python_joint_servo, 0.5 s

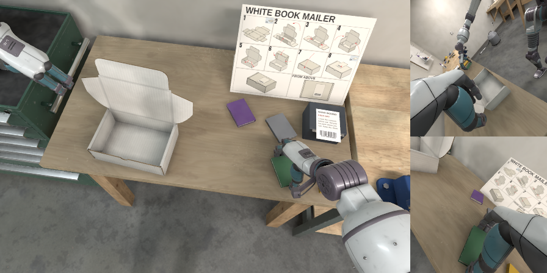R joints 46 70 -54 97 70 -38 3, 650 -448 889, 2 1 -100, 93 37 2, 94, tips 21 -2 153, 30 111 155, 6 112 154. L joints 92 53 -82 87 118 -72 -79, 702 244 1109, 17 -4 -98, 25 97 1, 37, tips 22 -29 153, 30 -87 155, 5 -87 155. Torso joints 555. Base. Camera 303 -221 1698, 46 5 -89, 15 -99 2
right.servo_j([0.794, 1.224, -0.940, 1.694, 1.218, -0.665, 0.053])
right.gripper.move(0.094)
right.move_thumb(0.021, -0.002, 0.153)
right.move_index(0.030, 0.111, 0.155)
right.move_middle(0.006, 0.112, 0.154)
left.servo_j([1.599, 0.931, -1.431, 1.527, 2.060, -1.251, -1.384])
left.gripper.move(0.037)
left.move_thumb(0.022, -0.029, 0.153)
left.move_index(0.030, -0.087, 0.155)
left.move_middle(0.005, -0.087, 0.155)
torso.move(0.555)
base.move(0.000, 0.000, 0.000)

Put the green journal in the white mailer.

right.servo_j([0.822, 1.257, -0.914, 1.759, 1.243, -0.712, 0.059])
right.gripper.move(0.079)
right.move_thumb(0.023, 0.031, 0.153)
right.move_index(0.030, 0.094, 0.155)
right.move_middle(0.006, 0.102, 0.153)
left.servo_j([1.599, 0.934, -1.430, 1.530, 2.060, -1.251, -1.384])
left.move_middle(0.006, -0.087, 0.155)
